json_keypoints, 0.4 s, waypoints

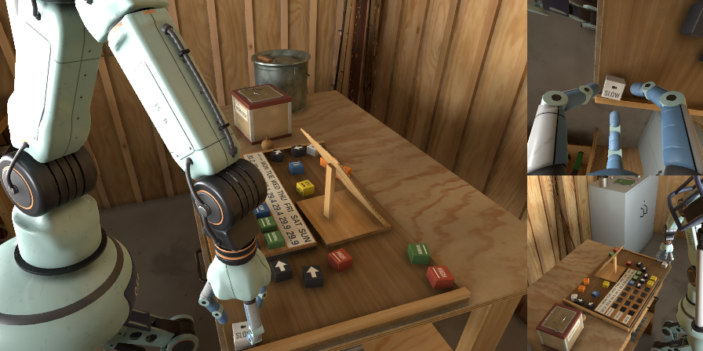R 251 -264 70, 0 0 -100, 93 -36 0, 52, tips 0 -34 147, 29 17 147, -29 17 147. Base. Camera 200 -645 586, 21 82 -53, 96 -27 -4
{"arm": {"points": [250.7, -264.0, 190.4, 217.5, -251.1, 70.4, 284.3, -276.9, 70.5], "thumb": [0.0, -33.8, 146.6], "index": [29.5, 16.9, 146.6], "middle": [-29.2, 16.8, 147.1]}, "base": [0.0, 0.0, 0.000]}

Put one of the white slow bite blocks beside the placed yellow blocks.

{"arm": {"points": [250.8, -263.7, 166.7, 217.8, -250.8, 46.6, 284.2, -277.0, 46.8], "thumb": [0.0, -33.6, 146.5], "index": [29.0, 16.5, 146.5], "middle": [-29.2, 16.9, 147.0]}, "base": [-0.2, 0.0, 0.000]}
